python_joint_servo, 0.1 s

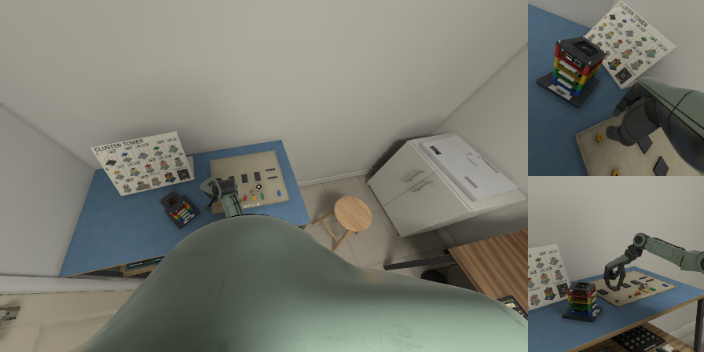R joints -11 0 102 20 -67 -27, 540 174 96, 1 7 -100, 80 59 5, 12, tips 19 34 148, 21 79 150, 8 52 89, -13 48 80. Torso joints 826. Base. Camera 97 -14 941, 52 -11 -85, -20 -98 0
arm.servo_j([-0.184, -0.005, 1.787, 0.353, -1.177, -0.469])
arm.gripper.move(0.012)
arm.move_thumb(0.019, 0.034, 0.148)
arm.move_index(0.021, 0.079, 0.150)
arm.move_middle(0.008, 0.052, 0.089)
arm.move_ring(-0.013, 0.048, 0.080)
torso.move(0.826)
base.move(0.000, 0.000, 0.000)

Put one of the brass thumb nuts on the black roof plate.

arm.servo_j([-0.141, 0.015, 1.701, 0.392, -1.184, -0.657])
arm.gripper.move(0.013)
arm.move_middle(0.008, 0.053, 0.089)
arm.move_ring(-0.013, 0.048, 0.079)
